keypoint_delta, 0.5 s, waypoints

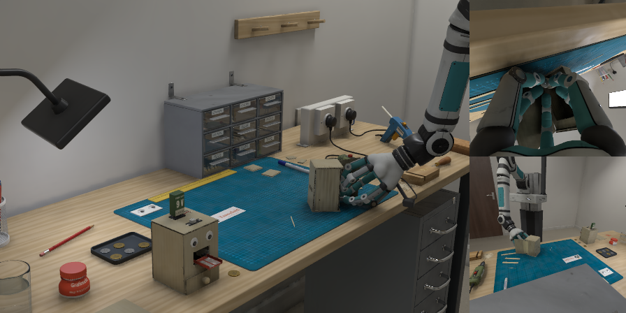R 283 584 1512, -78 62 11, -62 -78 -1, 29, tips 0 -22 145, 16 -5 146, 15 17 145, -15 17 145, -16 -5 146. Camera 618, 0 31 95, 100 -1 0

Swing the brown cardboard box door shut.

R506485506528519494523537488t500502502i497501501m496500502r504499502l502501501
